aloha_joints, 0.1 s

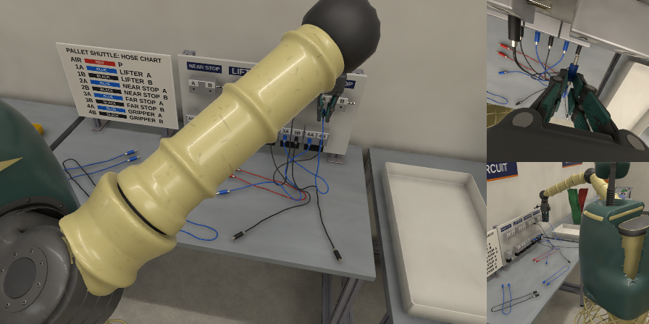R joints 122 18 31 69 -39 -64 -3, 934 -214 1063, 1 0 -100, 43 -90 0, 13. Torso joints 689. Base. Camera 3 -553 1665, 63 43 -65, 59 -81 3
[2.127, 0.314, 0.538, 1.211, -0.689, -1.120, -0.049, 0.11, 0.689, 0.000, 0.000, 0.000]

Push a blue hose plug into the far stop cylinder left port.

[2.130, 0.314, 0.537, 1.215, -0.688, -1.121, -0.048, 0.00, 0.689, 0.000, 0.000, 0.001]
